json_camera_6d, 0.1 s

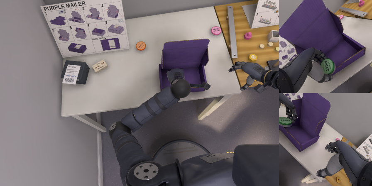R 460 -67 858, -12 31 94, -37 -89 25, 83, tips 15 -3 124, 21 96 125, 3 95 125, -13 97 122, -28 97 106. L 188 -49 900, 9 34 94, -2 94 -34, 53, tips 14 -9 124, 21 -78 126, 3 -76 126, -13 -70 122, -27 -72 109. Base. Camera 1772, -8 -34 -94
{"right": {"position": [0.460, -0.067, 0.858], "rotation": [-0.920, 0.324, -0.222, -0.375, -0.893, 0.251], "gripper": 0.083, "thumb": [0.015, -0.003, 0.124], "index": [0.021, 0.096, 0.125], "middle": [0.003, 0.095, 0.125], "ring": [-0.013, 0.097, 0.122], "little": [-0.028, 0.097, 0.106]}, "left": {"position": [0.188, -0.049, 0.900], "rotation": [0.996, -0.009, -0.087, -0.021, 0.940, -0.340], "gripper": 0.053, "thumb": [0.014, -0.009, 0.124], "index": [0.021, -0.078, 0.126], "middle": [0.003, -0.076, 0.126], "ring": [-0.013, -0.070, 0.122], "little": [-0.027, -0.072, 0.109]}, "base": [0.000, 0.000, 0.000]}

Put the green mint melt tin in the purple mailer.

{"right": {"position": [0.459, -0.067, 0.858], "rotation": [-0.920, 0.324, -0.223, -0.375, -0.892, 0.251], "gripper": 0.083, "thumb": [0.015, -0.002, 0.124], "index": [0.021, 0.096, 0.125], "middle": [0.004, 0.095, 0.125], "ring": [-0.013, 0.097, 0.122], "little": [-0.028, 0.097, 0.106]}, "left": {"position": [0.229, -0.070, 0.910], "rotation": [0.996, -0.006, -0.089, -0.025, 0.940, -0.339], "gripper": 0.038, "thumb": [0.014, -0.023, 0.123], "index": [0.021, -0.069, 0.124], "middle": [0.004, -0.071, 0.125], "ring": [-0.013, -0.070, 0.122], "little": [-0.027, -0.072, 0.109]}, "base": [0.000, 0.000, 0.000]}
